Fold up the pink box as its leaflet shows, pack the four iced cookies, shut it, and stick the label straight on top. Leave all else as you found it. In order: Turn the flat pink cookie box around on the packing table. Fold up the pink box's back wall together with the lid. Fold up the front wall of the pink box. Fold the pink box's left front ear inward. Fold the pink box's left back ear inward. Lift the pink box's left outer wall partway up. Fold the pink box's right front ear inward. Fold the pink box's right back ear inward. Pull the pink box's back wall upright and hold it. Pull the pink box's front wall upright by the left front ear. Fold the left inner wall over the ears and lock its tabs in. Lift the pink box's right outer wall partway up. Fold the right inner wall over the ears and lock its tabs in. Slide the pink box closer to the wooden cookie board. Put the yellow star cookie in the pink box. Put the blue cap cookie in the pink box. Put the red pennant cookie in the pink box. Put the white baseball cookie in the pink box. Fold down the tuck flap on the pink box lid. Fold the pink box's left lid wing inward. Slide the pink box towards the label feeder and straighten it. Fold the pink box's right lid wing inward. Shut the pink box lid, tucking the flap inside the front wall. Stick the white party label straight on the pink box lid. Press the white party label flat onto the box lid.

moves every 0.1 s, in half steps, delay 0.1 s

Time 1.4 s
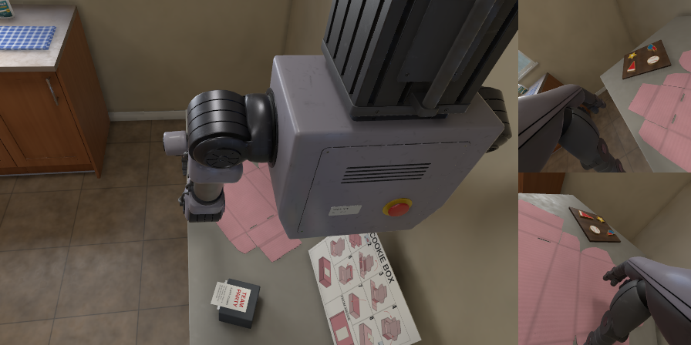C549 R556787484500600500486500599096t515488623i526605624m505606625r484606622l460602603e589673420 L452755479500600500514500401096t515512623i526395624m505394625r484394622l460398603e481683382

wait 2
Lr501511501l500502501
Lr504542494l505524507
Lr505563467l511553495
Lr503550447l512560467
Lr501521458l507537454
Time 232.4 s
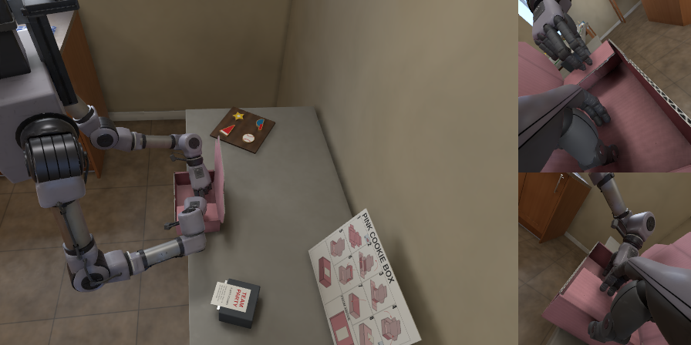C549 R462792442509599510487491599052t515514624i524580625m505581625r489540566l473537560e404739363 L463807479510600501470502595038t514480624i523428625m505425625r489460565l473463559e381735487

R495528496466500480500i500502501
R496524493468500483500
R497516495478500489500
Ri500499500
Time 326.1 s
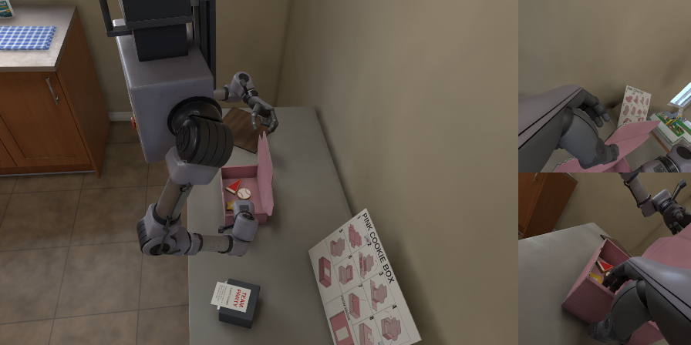C549 R504800449502597522489478597052t514513624i524580625m505580625r489539561l473538559e449722382 L523741513494537407400499506037t515479624i523428625m505428625r489460566l473462560e428721532

Rr500504518 L511498458t500496500i500505500m500504500
L508498468t500497500i500505500m500504500
R495532507r500504519 Lt500497500i500505500m500504500
Rr500505519 Lt500496500i500505500m500504500
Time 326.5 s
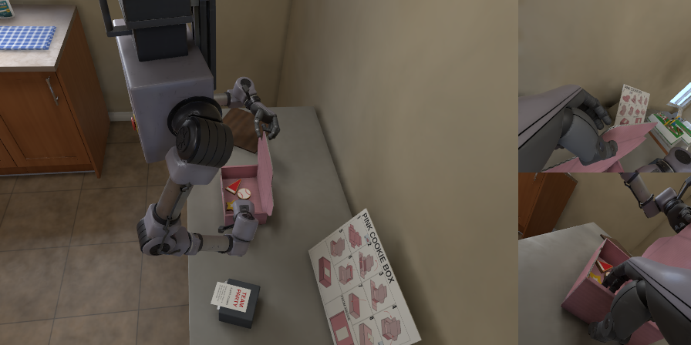C549 R504800449502598522489478597052t514513624i524580625m505580625r489539562l473538559e449722382 L525741504493537407400498506025t515474624i522434625m505433625r489460566l473462560e429724526

Rr500505520 Li500505500m500504500
Rr500506520 Lt500496500i499505500m500504500
Lt500496500i499505500m500504500
Rr500507520 Lt500496500i499506500m500504500
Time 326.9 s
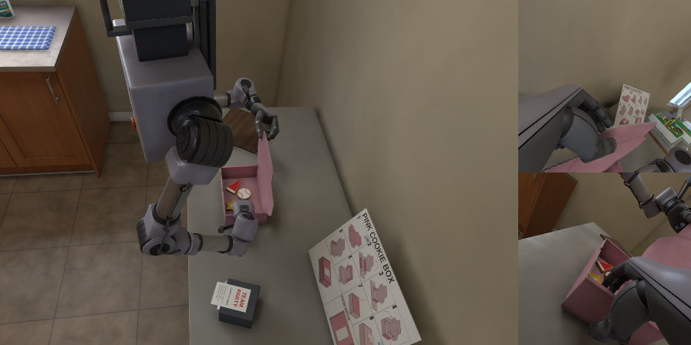C549 R504800449502597522489478597052t514513624i524580625m505580625r489538563l473538559e449722382 L525741504493537407400498506016t515470624i522440626m505438625r489460566l473462560e429724526

Lt500496500i499506499m500504500
Lt500496500i499506499m500504500
Lt500496500i500504500m500504500
Lt499500500m500504500
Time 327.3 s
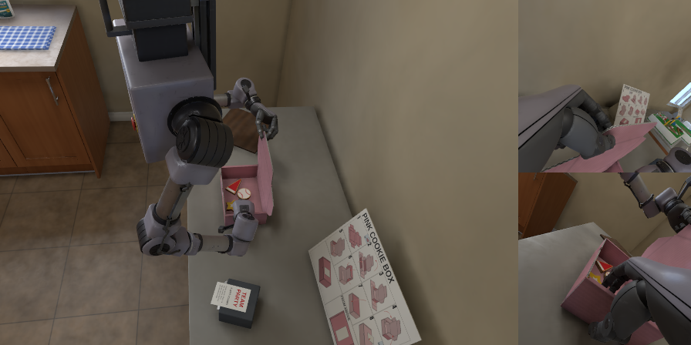C549 R504800449502597522489478597052t514513624i524580625m505580625r489539564l473538559e449722382 L525741504493537407400498506005t515465624i521447625m505443625r489460566l473462560e429724526

Lt500501500i500499500m500504500
Lt501492498i500505498m500502499l500500499
Lt503474490i499513495m500509495r500500497l500500498
Lt505461480i498521490m500515490l500500497
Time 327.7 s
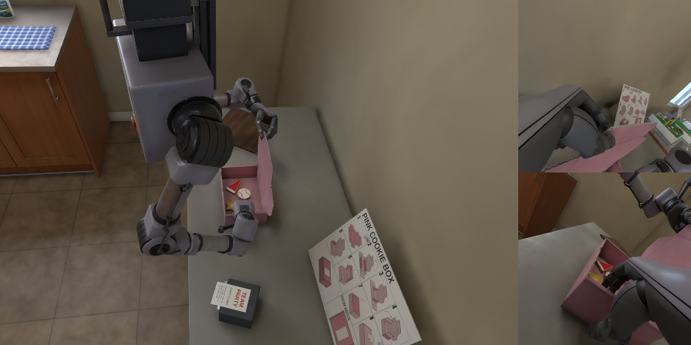C549 R504800449502597522489478597052t514513624i524580625m505580625r489539564l473538559e449722382 L525741504493537407400498506002t515465624i521448625m505448625r489460566l473462560e429724526

L498500505t506460476i498524487m500516489r500500497
Lt506460476i498525487m500516490r500500497l500500498
Lr500500497l500500498
Lr500500497l500500498
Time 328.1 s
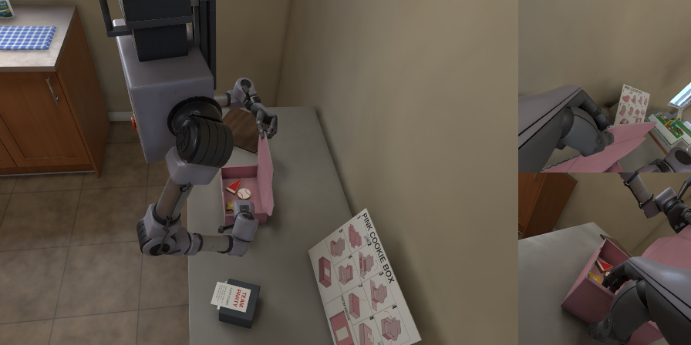C549 R504800449502597522489478597052t514513624i524580625m505580625r489539564l473538559e449722382 L525741504494537407400498506000t515461624i521449626m505450623r489460562l473462557e429724525

Lr500500497l500500498
L498500505502502499500
L494500506504502486500r500499497l500499498
L491500505505502472500
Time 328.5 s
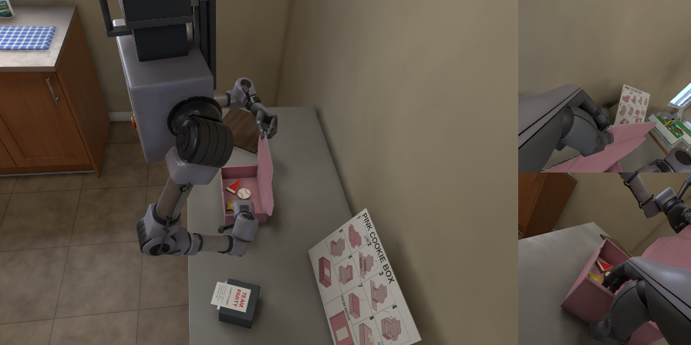C549 R504800449502597522489478597052t514513624i524580625m505580625r489539564l473538559e449722382 L525741504494537407400498506000t515461624i521449626m505450623r489460559l473462554e429724525

L490500503506502465500
L490500503507502462500i498526486r500499499l500499498
L490500503507502462500
L488500504509502461500
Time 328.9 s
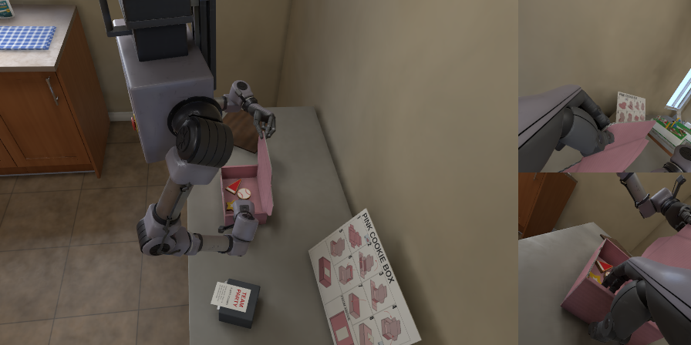C549 R504800449502597522489478597052t514513624i524580625m505580625r489539564l473538559e449722382 L523741504502541409403521507000t516461624i521448626m505451623r488459556l473461552e426724523

L490500503509502461500i498528486m500513492r500499500l500499499
L490500503507502462500
L490502503507502462500
L488502502509502461500t503461477i498530484m500510493
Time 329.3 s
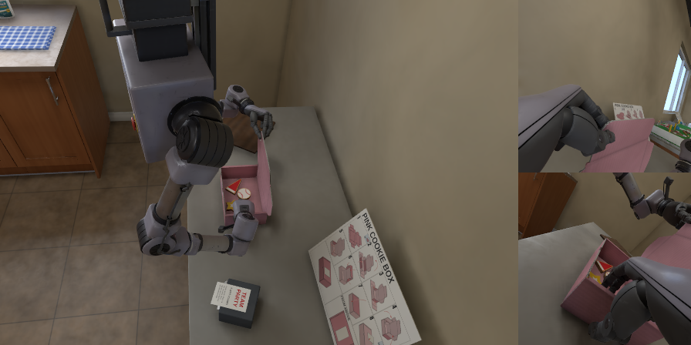C549 R504800449502597522489478597052t514513624i524580625m505580625r489539564l473538559e449722382 L522741504513543411412546509000t517461624i521447626m505453622r488457556l472460551e424725520

L485502501509502461500
L482504501510502463500m500508495
L479506500511502462500
L479508500512504464500t501461477i497531483m500506496
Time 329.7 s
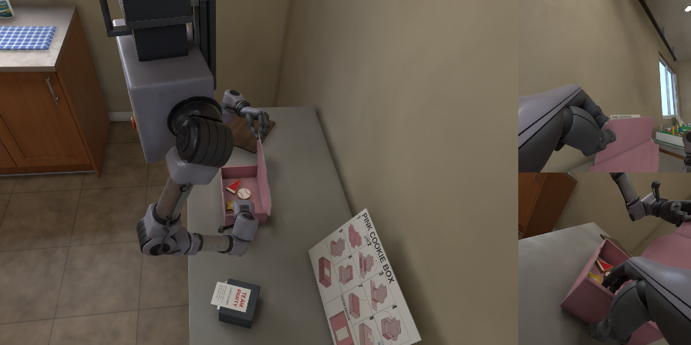C549 R504800449502597522489478597052t514513624i524580625m505580625r489539564l473538559e449722382 L519742503525543413428568513000t519461624i521446627m505455621r488457556l472460551e423725517

L478510498514504463500
L478512498514502463500
L478516498514502463500t498463477i497532483m500505497
L478520498514502463500
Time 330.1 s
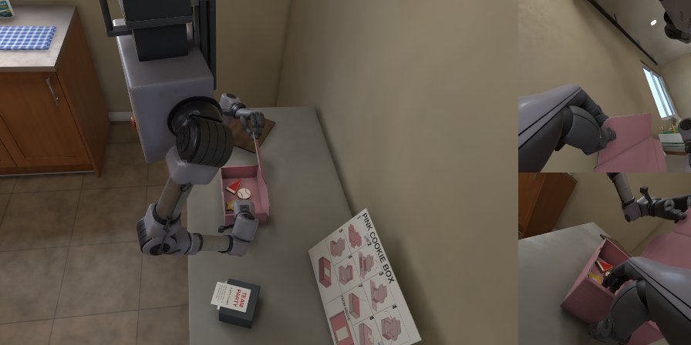C549 R504800449502597522489478597052t514513624i524580625m505580625r489539564l473538559e449722382 L515743503537541417452585521000t520459623i521444627m505455621r488457556l472460551e421725516

L480522497515500465500t497464478i497534482
L480526497518500465500
L485528497518500465500t497466479i497536480
L490530499518500465500
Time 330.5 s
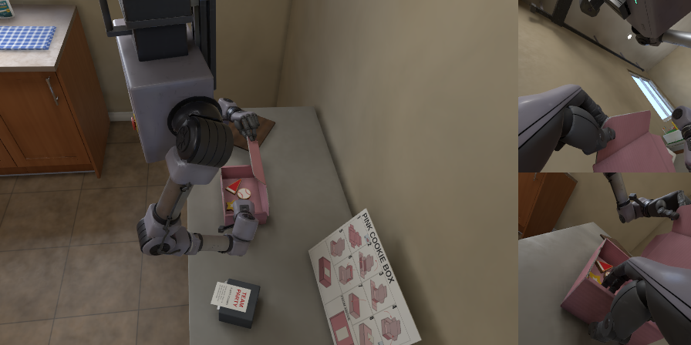C549 R504800449502597522489478597052t514513624i524580625m505580625r489539564l473538559e449722382 L511746502546538420473592528000t520458623i521443627m505453622r488457556l472460551e421725515

L497530499516498466500
L503530501516498466500t497465479i497534481m500510494
L509528504516498466500
L516528505516498466500t499463479i497532483m500512494
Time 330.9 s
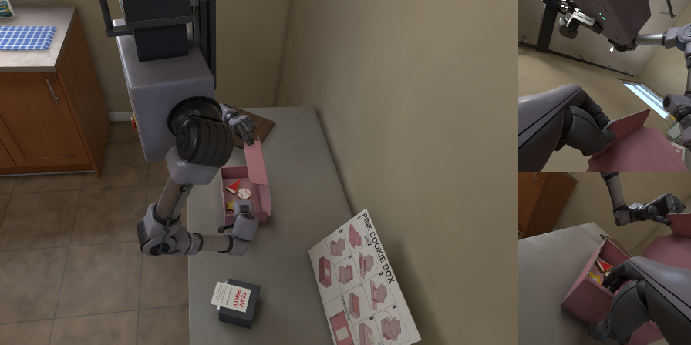C549 R504800449502598522489478597052t514513624i524580625m505580625r489539564l473538559e449722382 L510751502557532425497593537000t517460623i521446627m505450623r488457556l472460551e424727513

L522528506516498466500
L526530506516496466500
L529530507516496466500
L529528507515496469500
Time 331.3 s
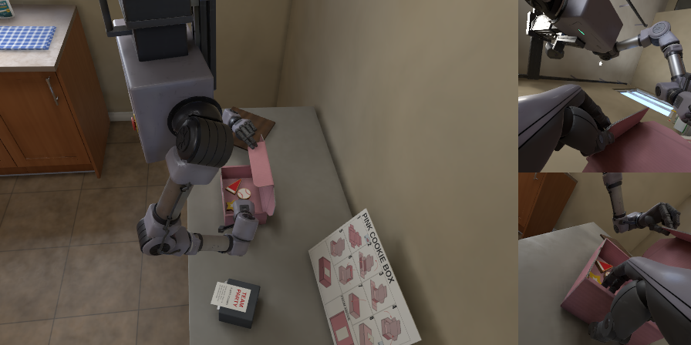C549 R504800449502598522489478597052t514513624i524580625m505580625r489539564l473538559e449722382 L515755502566521428520587544000t515461624i521447626m505449624r488457556l472460551e434728514

L522520506511498483500
L509512504507498496500
hold
hold
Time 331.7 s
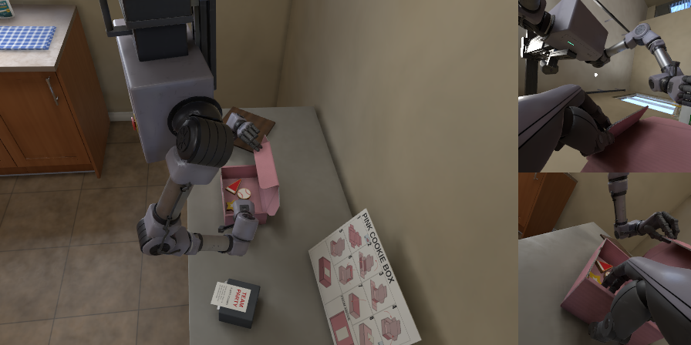C549 R504800449502598522489478597052t514513624i524580625m505580625r489539564l473538559e448722382 L519758503570512430534581548000t515461624i521447627m505449624r488457556l472460551e443728515

L492498502502500520500t500469485i498524488m500510494
L485488501498502535500t499489496i499509497m500504498
L480484502496502543500t500501500i500499500m500499500
L483482502495502541500
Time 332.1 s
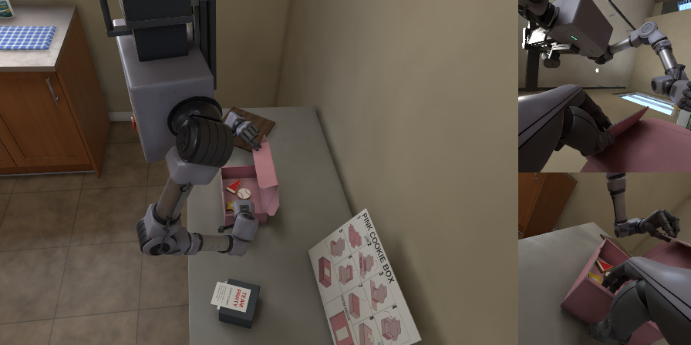C549 R504800449502597522489478597052t514513624i524580625m505580625r489539564l473538559e449722382 L518757503567519428525585546000t515462624i521446627m505449624r488457556l472460551e439728515

L483480502492502541500i500499500m500499500
L487480505491500539500t500500499i500499500m500499500
L489482506491500539500t500503499i500498499m500497500
L493482508490502537500t500507500i501492499m500492501r500501503l500501502
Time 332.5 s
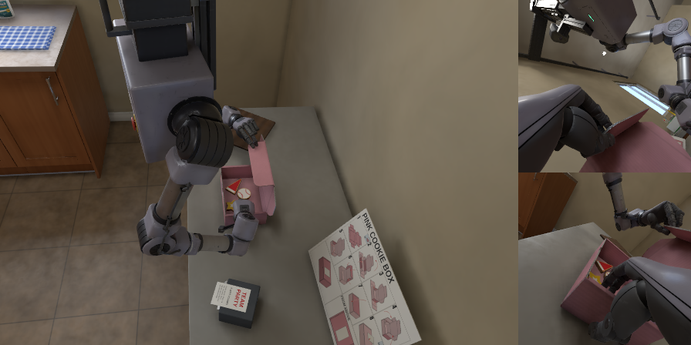C549 R504800449502597522489478597052t514513624i524580625m505580625r489539564l473538559e449722382 L514753503558533426499591541003t515464624i521444627m505447624r488457556l472460551e429727514

L494482515490502537500t500509501i501487498m500487501r500502506l501502505
L492484523490500535500t500510501i501485497m500488501r500503507l501502506
L490486537491500530500t500510500i501489498m500489500r500501505l500502505
L489488551495500523500t500511500i501493500m500490500r500500504l500501504
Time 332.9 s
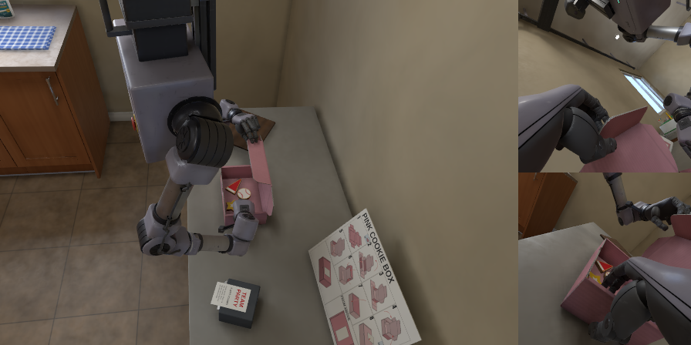C549 R504799449502598522489478597052t514513624i524580625m505580625r489539564l473538559e449722382 L512750505547543423475590535024t515472624i522431625m505435625r489459562l473462555e423726517

L491492564497500520500t500511500i501494501m500490500
L493494563497502520500t500512500i501493501m500489500r500500502
L500498555503504526500t500509500i501493501m500491500
L506502545507504530500t500505500
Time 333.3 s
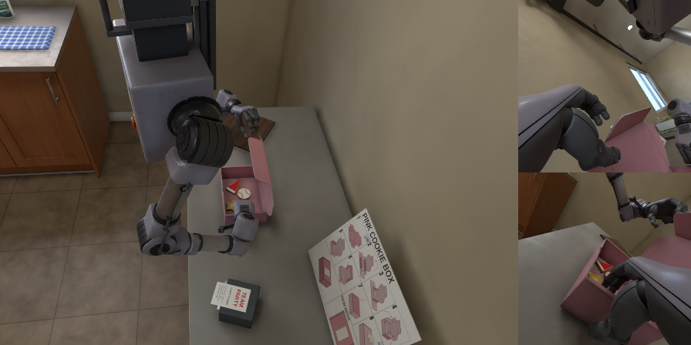C549 R504799449502597522489478597052t514513624i524580625m505580625r489539564l473538559e449722382 L510749516539547421460586532049t515486624i523422625m505422625r489460566l473463559e422723525

Rr500505518 L510506535511506533500t500501500
L513508532512508535500
L514508534513508536500
L514508534515508535500
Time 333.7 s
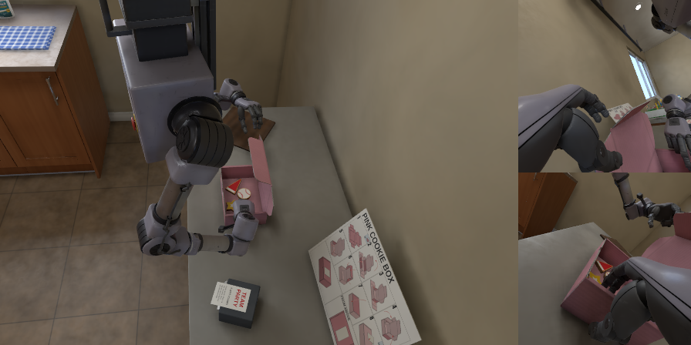C549 R504799449502597522489478597052t514513624i524580625m505580625r489539564l473538559e449722382 L512750523522560423443572539058t515490624i524417626m505417625r489460566l473463559e425720533

L513508532514508534500
L514510531513508536500
L514510531513508536500
L515510533515508535500
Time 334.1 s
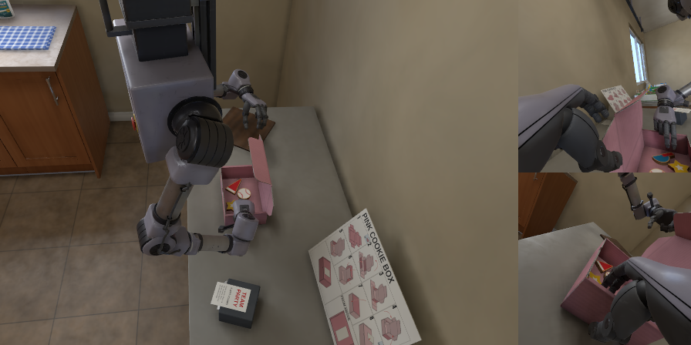C549 R504799449502598522489478597052t514513624i524580625m505580625r489539564l473538559e449722382 L514753529500570428429550549058t515490624i524417626m505417625r489460566l473463559e433718539

L514512531515508533500
L516514530516510530500
L516520525519514522500
L518528524521520514500
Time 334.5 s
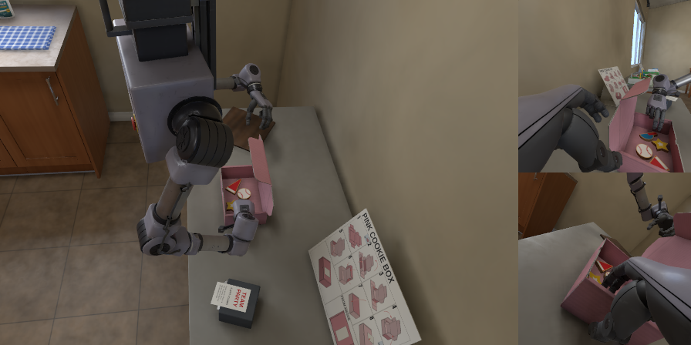C549 R504799449502598522489478597052t514513624i524580625m505580625r489539564l473538559e449722382 L517756535478574437423526558058t515490624i524417626m505417625r489460566l473463559e444717543

L520534521521524505500
Rr500505517 L522538520524526498500
L521540518524528494500
Rr500504517 L522542520525530491500
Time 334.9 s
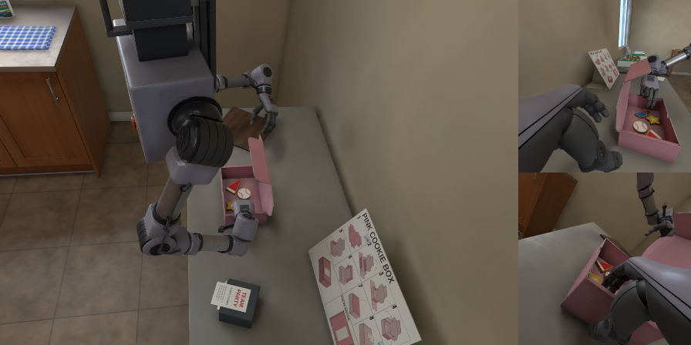C549 R504800449502598522489478597052t514513624i524580625m505580625r489539564l473538559e449722382 L521765540464583456435511575058t515490624i524417626m505417625r489460566l473463559e460714544

L521542518525530491500
L518540517525528491500
L511524512515516494500
L505508509506506499500
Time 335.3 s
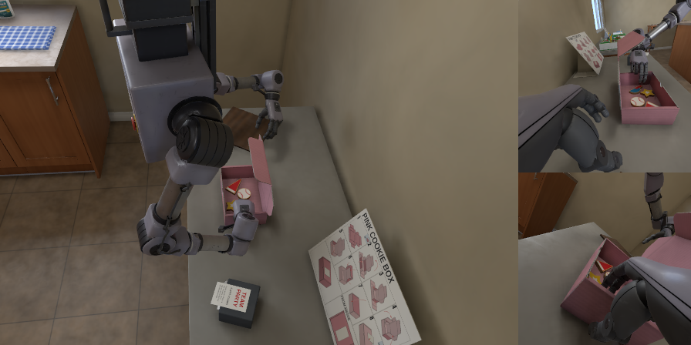C549 R504800449502598522489478597052t514513624i524580625m505580625r489539564l473538559e449722382 L526774543463590478452501588058t515490624i524417626m505417625r489460566l473463559e468712542

hold
hold
L507500476497494504500
L514500447496490509500
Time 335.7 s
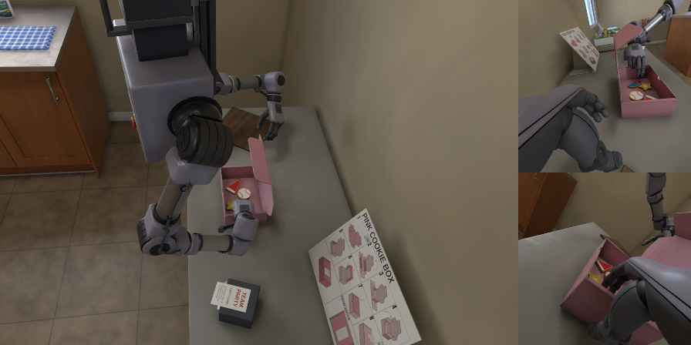C549 R504800449502598522489478597052t514513624i524580625m505580625r489539564l473538559e449722382 L526775543462590480453500588058t515490624i524417626m505417625r489460566l473463559e469712542

L517500434492488511500
L519500438492488511500
L520500437492488511500
L516500437492488511500
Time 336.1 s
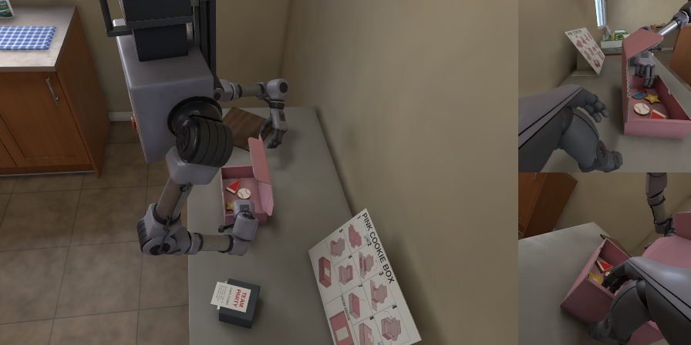C549 R504800449502598522489478597052t514513624i524580625m505580625r489539564l473538559e449722382 L529775530458586472446500584058t515490624i524417626m505417625r489460566l473463559e470716535

Rr500505518 L500500450494488510500
L482500467497490506500
L463500482497488506500
L453500489493484508500
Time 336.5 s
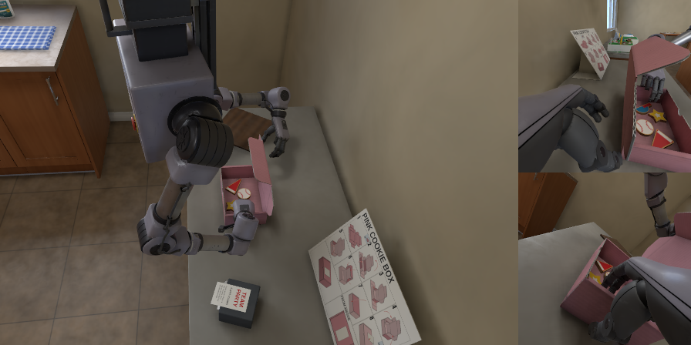C549 R504800449502598522489478597052t514513624i524580625m505580625r489539564l473538559e449722382 L530775518455582465439500579058t515490624i524417626m505417625r489460566l473463559e468719529

L460502497492478507500
L470502500492472507500t503497500
L479500503494468506500
L485500501494464506500t504497500
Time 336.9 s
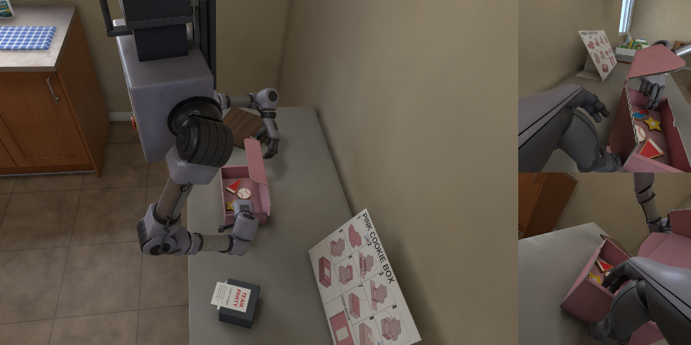C549 R504800449502598522489478597052t514513624i524580625m505580625r489539564l473538559e449722382 L521775515458577453426500567059t512491624i524417626m505417625r489460566l473463559e453723529

L489500501492464507500
L489502501491464505500t505498501
L491502500491464505500
L490502499489464506500
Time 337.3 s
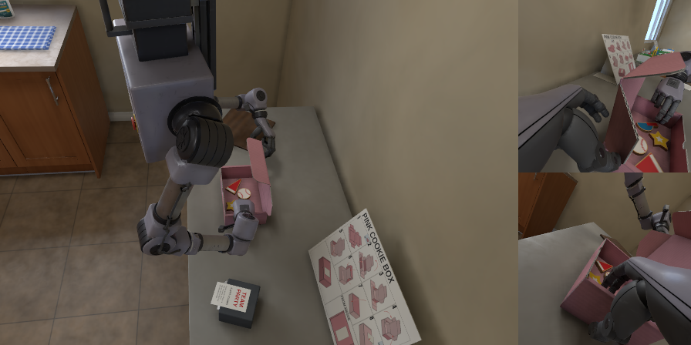C549 R504800450502598522489478597052t514513624i524580625m505580625r489539564l473538559e449722382 L520775514467573441412500548058t514490624i524417626m505417625r489460566l473463559e445724528

L493502495487466505500t504498500
L494502489485468506500
L499502478482482505500
L505502468480498504500
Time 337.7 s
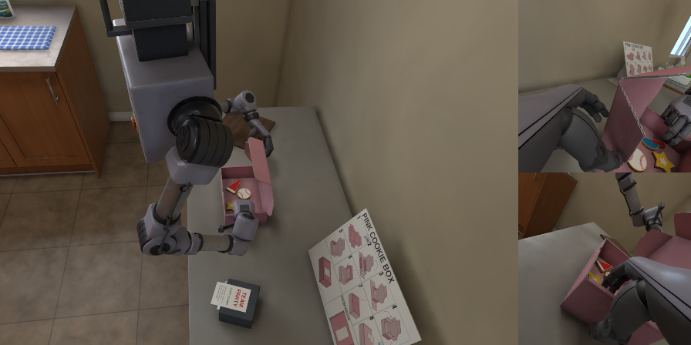C549 R504800450502598522489478597052t514513624i524580625m505580625r489539564l473538559e449722382 L519775512480566428403500526058t516490625i524417626m505417625r489460566l473463559e435725526

Rr500506519 L512502464482514505500
L516502466487524505500t501498500
L510500481492518502500
L503500496498508501500
